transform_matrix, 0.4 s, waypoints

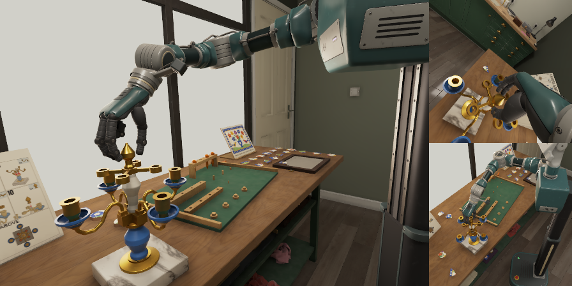R 523 107 294, 0 -1 -100, 49 87 -1, 37, tips 15 20 125, 24 72 125, 6 73 125, -10 40 66, -22 39 59. Base. Camera 248 553 399, 19 -96 -19, -98 -18 -4
matrix: -0.871 0.491 0.001 0.523 0.491 0.871 -0.014 0.107 -0.008 -0.012 -1.000 0.294; gripper: 0.037; thumb: 0.015 0.020 0.125; index: 0.024 0.072 0.125; middle: 0.006 0.073 0.125; ring: -0.010 0.040 0.066; little: -0.022 0.039 0.059
base: 0.000 0.000 0.000

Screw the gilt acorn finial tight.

matrix: -0.997 -0.073 0.007 0.525 -0.073 0.997 0.000 0.107 -0.007 -0.001 -1.000 0.294; thumb: 0.015 0.020 0.124; middle: 0.006 0.072 0.125; little: -0.021 0.039 0.058
